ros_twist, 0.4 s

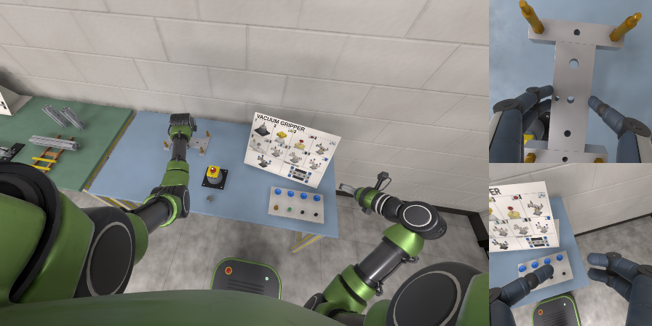R 442 -331 331, 59 -13 -80, -21 -98 1, 44, tips 0 -31 129, 12 30 131, -12 30 131. L 668 411 160, -1 23 -97, 100 0 -1, 49, tips 0 34 144, 12 -33 146, -12 -33 146. Base. Camera 101 13 969, 51 9 -85, 18 -98 0

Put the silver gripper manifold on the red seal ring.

right_twist: {linear: {x: 0.001, y: -0.002, z: -0.001}, angular: {x: 0.00, y: 0.00, z: 0.00}}
right_gripper: {position: 0.044}
right_thumb: {thumb_x: 0.000, thumb_y: 0.000, thumb_z: 0.000}
right_index: {index_x: 0.000, index_y: 0.000, index_z: 0.000}
right_middle: {middle_x: 0.000, middle_y: 0.000, middle_z: 0.000}
left_twist: {linear: {x: 0.001, y: -0.001, z: 0.000}, angular: {x: 0.00, y: 0.00, z: 0.00}}
left_gripper: {position: 0.035}
left_thumb: {thumb_x: 0.000, thumb_y: 0.000, thumb_z: 0.000}
left_index: {index_x: 0.000, index_y: 0.000, index_z: 0.000}
left_middle: {middle_x: 0.000, middle_y: 0.000, middle_z: 0.000}
cmd_vel: {linear: {x: -0.110, y: -0.253}, angular: {z: 0.001}}
